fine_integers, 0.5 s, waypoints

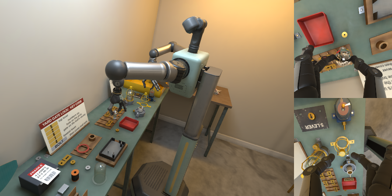R 400 -180 182, -1 0 -100, -99 -11 1, 42, tips 0 -31 145, 23 103 129, 0 29 146, -23 103 129. L 403 304 143, 0 0 -100, 21 98 1, 39, tips 0 30 145, 23 -80 145, 0 -27 146, -23 -78 145. Base. Camera -190 1159 824, 35 -82 -46, -87 -47 16
40016,-18026,18230,23376,-20918,-106,4182,0,-3092,14469,2303,10293,12869,0,2860,14641,-2303,10292,12870,40263,30360,14295,3250,31218,81,3908,0,2959,14492,2303,-8036,14460,0,-2718,14614,-2303,-7795,14528,0,0,0

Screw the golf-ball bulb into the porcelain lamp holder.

40037,-18125,18205,23384,-20926,-123,4246,0,-3070,14471,2303,10334,12815,0,2962,14638,-2303,10235,12901,36807,11086,15483,3243,31216,-60,2428,0,2045,14294,2303,-8023,14469,0,-1423,14312,-2303,-7779,14539,-9,6,0
